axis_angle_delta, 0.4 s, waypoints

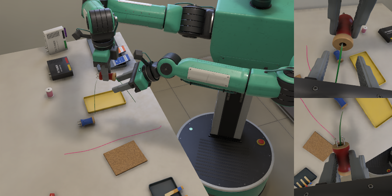R 455 -487 281, 1 0 -100, -99 -11 -1, 22. L 444 -453 236, 8 -86 -50, -100 -10 0, 50. Camera 1264 -126 1000, -70 -19 -69, -25 97 -1

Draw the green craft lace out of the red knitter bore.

right position: 0.0 0.0 0.0; gripper: 0.0
left position: 0.0 0.0 0.0
